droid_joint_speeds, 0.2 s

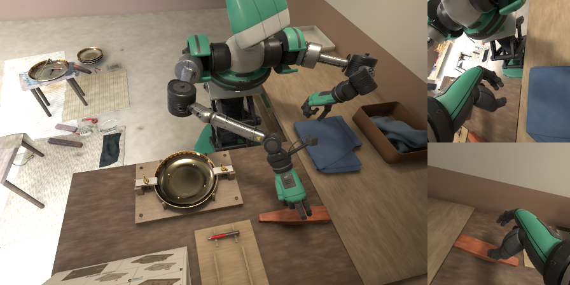R joints 114 22 -98 75 65 -48 83, 722 24 134, 16 44 -88, 98 -15 10, 71, tips 15 4 125, 24 90 126, 6 90 126, -10 40 66, -21 39 59. L joints 106 57 -69 105 127 -109 -83, 422 201 184, 13 7 -99, 78 60 14, 24, tips 15 -27 125, 24 -66 125, 6 -67 125, -10 -40 66, -21 -39 60. Torso joints 140. Base. Camera 929 -318 796, -59 14 -80, 20 98 2

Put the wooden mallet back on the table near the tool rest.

done
